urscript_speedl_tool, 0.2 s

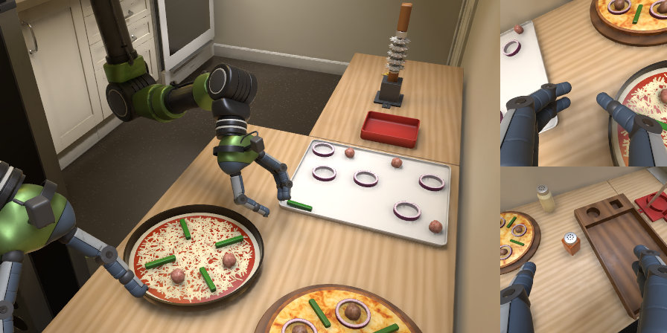R -181 412 308, 44 74 -51, -68 -10 -73, 126, tips 0 -75 146, 12 74 147, -12 74 147. L 46 563 694, 58 74 -35, -71 24 -66, 34, tips 0 26 145, 12 -25 146, -12 -25 147. Base. Camera 1439, 0 57 82, 100 0 0

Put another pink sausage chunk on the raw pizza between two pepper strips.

speedl(in_tool([0.000, 0.000, 0.000, 0.00, 0.00, 0.00]), a=5) # right
rq_move(0) # right
set_thumb([0.000, 0.000, 0.000]) # right
set_index([0.000, 0.000, 0.000]) # right
set_middle([0.000, 0.000, 0.000]) # right
speedl(in_tool([-0.066, -0.227, 0.021, 0.03, -0.06, -0.06]), a=5) # left
rq_move(187) # left
set_thumb([0.000, 0.000, 0.000]) # left
set_index([0.000, 0.000, 0.000]) # left
set_middle([0.000, 0.000, 0.000]) # left
set_base([0.000, 0.000, 0.00])
